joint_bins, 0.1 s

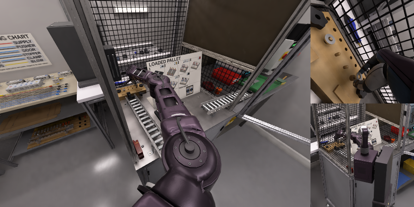R joints 80 57 -86 39 59 -48 17, 572 -604 65, -11 -32 -94, 89 -46 5, 8, tips 13 24 105, 13 52 105, 6 37 56, -8 34 51, -18 33 46. Torso joints 688. Base. Head -60 43. Camera 93 -76 515, 36 -63 -68, -87 -50 0

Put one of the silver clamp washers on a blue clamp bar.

129 136 132 146 130 124 139 0 128 128 128 128 128 128 128 128 128 128 128 128 128 128 128 128 128 128 128 128 128
